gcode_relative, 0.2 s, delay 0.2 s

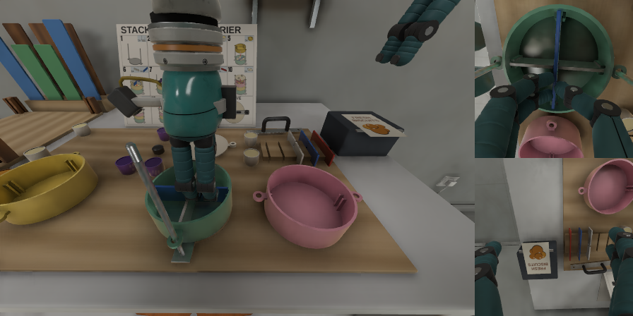R 404 -249 223, 0 0 -100, 0 100 0, 126, tips 0 -75 146, 12 74 147, -12 74 147. L 352 45 63, -8 1 -100, 100 -3 -8, 0, tips 0 9 144, 12 -7 146, -12 -7 146. Base. Head 0 37. Camera 195 0 232, 80 0 -60, 0 -100 0

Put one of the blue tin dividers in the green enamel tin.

T2 G91 G1 X0.1 Y0.0 Z-3.4
